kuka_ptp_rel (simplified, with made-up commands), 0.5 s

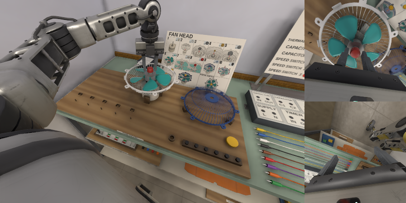R joints 77 111 -50 140 -65 104 -15, 206 -365 258, 0 0 -100, -76 65 0, 110. L joints 89 51 -79 84 -92 100 69, 503 302 198, 0 0 -100, 59 -81 0, 39. Torso joints 424. Base. Head 32 47. Camera 107 42 477, 58 36 -73, 53 -85 0

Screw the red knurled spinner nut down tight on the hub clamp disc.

R: PTP_REL {A1 -0.01, A2 0.01, A3 -0.06, A4 0.03, A5 -0.05, A6 -0.06, A7 0.00}
L: PTP_REL {A1 -1.05, A2 -0.21, A3 1.62, A4 -0.25, A5 -0.61, A6 0.78, A7 57.77}
